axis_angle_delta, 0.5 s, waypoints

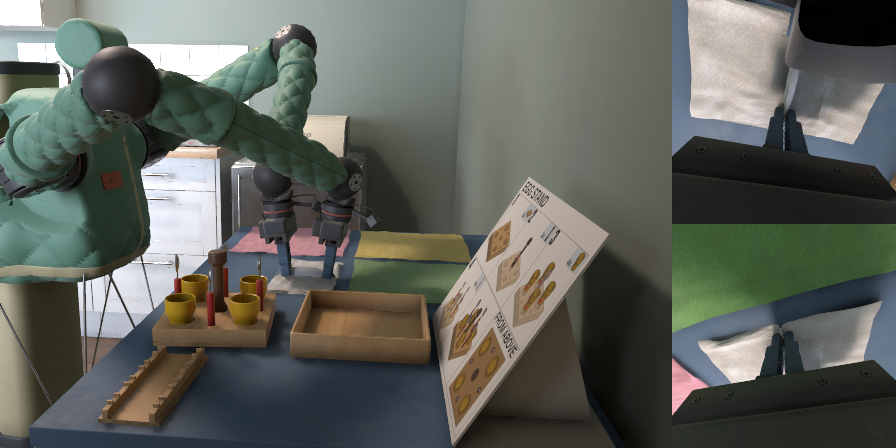R 740 -169 15, -13 -1 -99, 9 -100 0, 5. L 649 -177 15, 13 1 -99, 9 -100 0, 5. Base. Camera 1048 -1465 419, -21 95 -22, 97 22 2

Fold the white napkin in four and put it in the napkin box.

right position: 0.1 -0.1 1.4; rotation: 0.37 0.93 0.01 0.2; gripper: 0.0
left position: 0.0 0.0 1.3; rotation: -0.18 -0.98 0.00 0.4; gripper: 0.7
base: 0.0 0.0 0.0
